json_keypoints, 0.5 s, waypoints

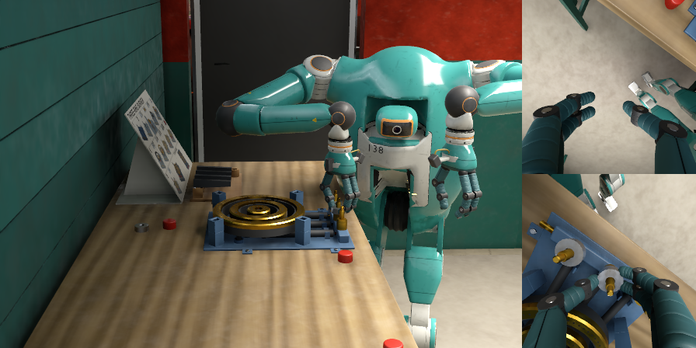R 325 -108 64, 0 0 -100, 52 85 0, 26, tips 0 -22 145, 12 21 146, -12 21 146. L 461 179 137, 0 0 -100, -67 -74 0, 38, tips 0 28 145, 12 -27 147, -12 -27 146. Base. Camera 1945 223 628, -91 -30 -28, -32 95 0
{"right": {"points": [324.8, -108.2, 183.5, 313.3, -127.7, 63.5, 337.0, -88.7, 63.6], "thumb": [0.0, -21.6, 145.4], "index": [11.5, 20.9, 146.2], "middle": [-11.5, 21.3, 146.1]}, "left": {"points": [461.0, 179.3, 256.9, 441.1, 157.4, 137.0, 480.3, 200.4, 136.8], "thumb": [0.0, 28.2, 145.1], "index": [11.5, -27.4, 146.5], "middle": [-11.5, -26.9, 146.3]}, "base": [0.0, 0.0, 0.000]}

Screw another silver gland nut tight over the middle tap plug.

{"right": {"points": [325.2, -107.4, 183.4, 310.6, -106.5, 63.3, 341.4, -107.3, 63.5], "thumb": [0.0, 1.0, 136.1], "index": [11.5, 2.7, 139.5], "middle": [-11.5, 1.9, 138.7]}, "left": {"points": [461.4, 179.4, 256.7, 441.5, 157.4, 136.8, 480.8, 200.5, 136.6], "thumb": [0.0, 27.9, 145.0], "index": [11.5, -26.7, 146.4], "middle": [-11.5, -26.9, 146.2]}}
